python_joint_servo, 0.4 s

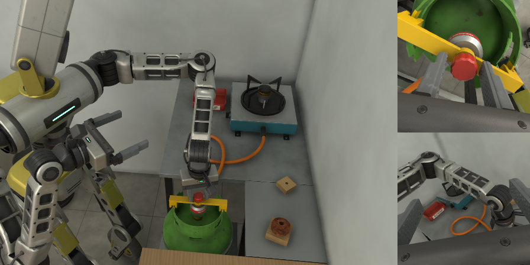R joints 39 15 -21 141 -114 70 12, 327 30 430, 27 96 -7, 96 -28 -10, 110. L joints 92 41 -113 101 -93 68 17, 434 178 81, 0 0 -100, -70 -72 0, 42. Torso joints 426. Base. Camera 819 -405 1017, -41 61 -68, 83 56 1
right.servo_j([0.672, 0.265, -0.369, 2.469, -1.988, 1.216, 0.204])
right.gripper.move(0.110)
left.servo_j([1.599, 0.710, -1.976, 1.771, -1.628, 1.186, 0.298])
left.gripper.move(0.042)
torso.move(0.426)
base.move(0.000, 0.000, 0.000)

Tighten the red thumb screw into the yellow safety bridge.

right.servo_j([0.675, 0.264, -0.369, 2.469, -1.988, 1.218, 0.207])
left.servo_j([1.586, 0.717, -1.958, 1.774, -1.639, 1.197, 1.200])
